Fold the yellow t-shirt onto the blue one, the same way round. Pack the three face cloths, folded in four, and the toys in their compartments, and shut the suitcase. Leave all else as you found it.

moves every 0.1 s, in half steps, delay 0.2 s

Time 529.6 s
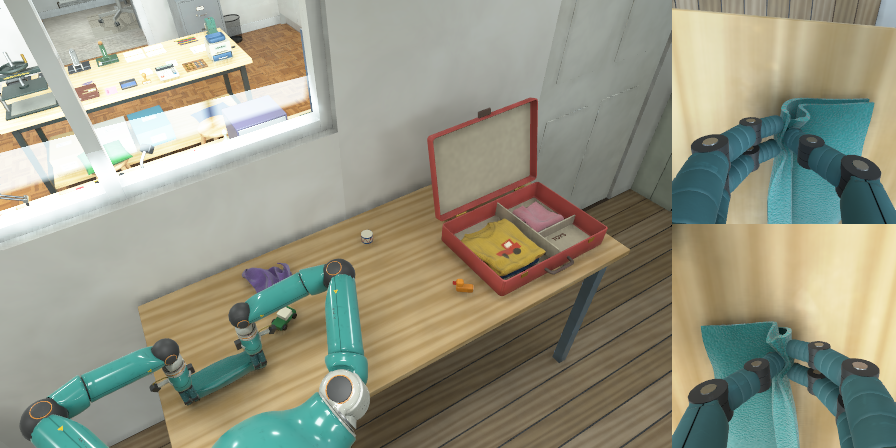C542 R407820448500600499549500413001t500491645i512509646m488509646e478741464 L359820423500600500452500588000t500509645i512492646m488490646e309743371

R514520473 L514520471
R514518473 L514518475
R509512483 L509512485
L504504494
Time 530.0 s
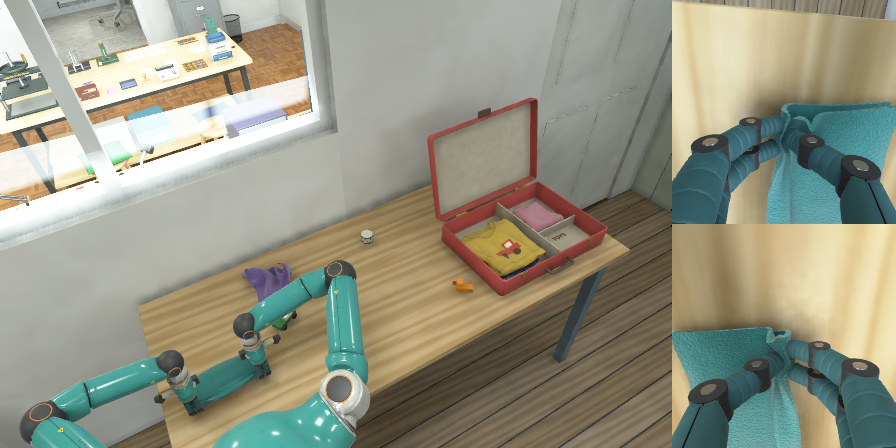C542 R411825441500600499549500413001t500491645i512509646m488509646e479744464 L363826416500600500452500588000t500509645i512492646m488490646e308746370

hold
R500500500
Rt500528482m500477488 Lt500473483m500521489
R502500498t500518489i500487493m500486493 L500500498t500483490i500513493m500512494
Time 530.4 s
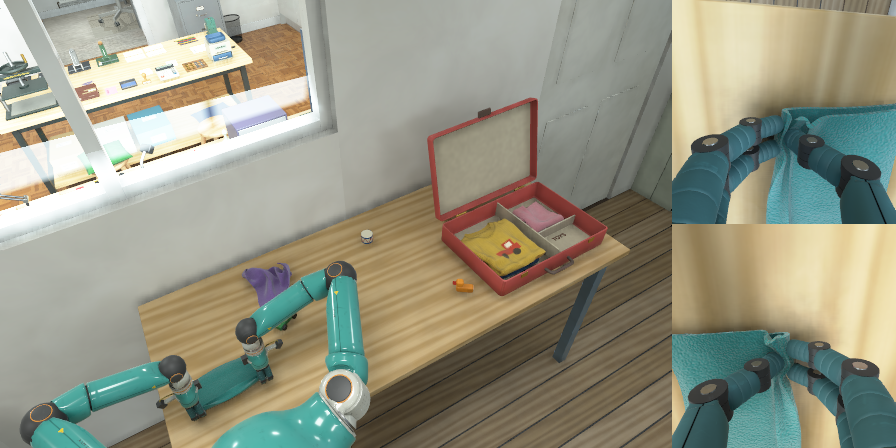C542 R412826440500600499549500413001t500491645i512509646m488509646e479744465 L364827415500600500452500588000t500509645i512492646m488490646e308746370

R502498498t500497498i500505499m500504499 L500498498t500503498i500495499m500495499
R502498498t500482500i500517500m500517500 L502496496t500518500i500482500m500484500
R504498496t500479501i500519501m500520501 L502496496t500521501i500480501m500482501
R504498496t500482501i500515501 L502498496t500519502i500484501m500485501
R502496496500502498500t500493500i500506500m500507500 L502498496498500500500t500507501i500493501m500494501
